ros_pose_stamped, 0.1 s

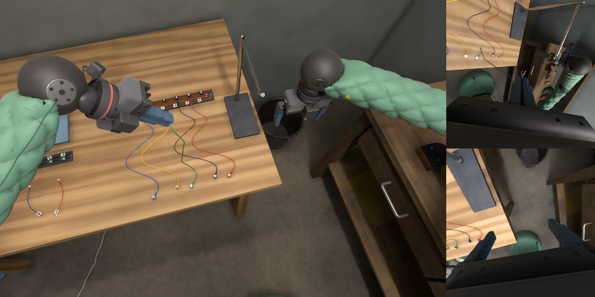R 795 -102 156, 0 0 -100, 0 -100 0, 110. L 745 244 345, 4 -65 -76, 5 -75 66, 3. Camera 454 173 833, 39 -7 -92, -17 -98 0
right_pose: {position: {x: 0.7948, y: -0.1020, z: 0.1563}, orientation: {x: 1.000, y: 0.001, z: 0.000, w: 0.001}}
right_gripper: {position: 0.1100}
left_pose: {position: {x: 0.7450, y: 0.2444, z: 0.3448}, orientation: {x: 0.937, y: 0.028, z: 0.010, w: 0.349}}
left_gripper: {position: 0.0029}

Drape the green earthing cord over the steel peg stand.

right_pose: {position: {x: 0.7954, y: -0.1383, z: 0.1559}, orientation: {x: 1.000, y: 0.001, z: -0.001, w: 0.001}}
left_pose: {position: {x: 0.7277, y: 0.2418, z: 0.3995}, orientation: {x: 0.918, y: 0.023, z: 0.010, w: 0.397}}
left_gripper: {position: 0.0000}
